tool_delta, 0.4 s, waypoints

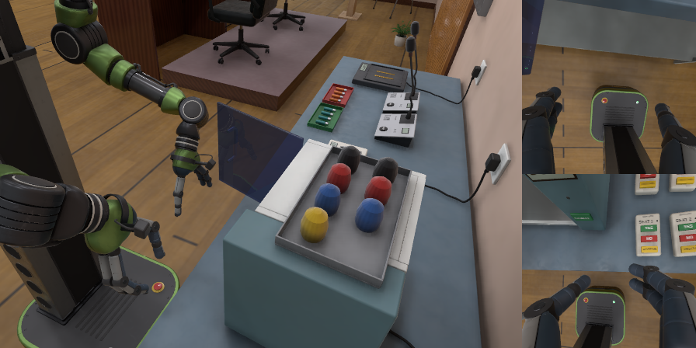R -170 522 370, 39 92 -3, -30 10 -95, 53, tips 0 -34 145, 12 36 146, -12 36 146. L -158 678 729, 10 99 -12, -39 -7 -92, 126, tips 0 75 145, 12 -74 147, -12 -74 147. Camera 1481, 4 63 78, 100 -6 0

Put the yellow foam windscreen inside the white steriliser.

R647450432503524483511t500494501i500504501m500504501 L500500500
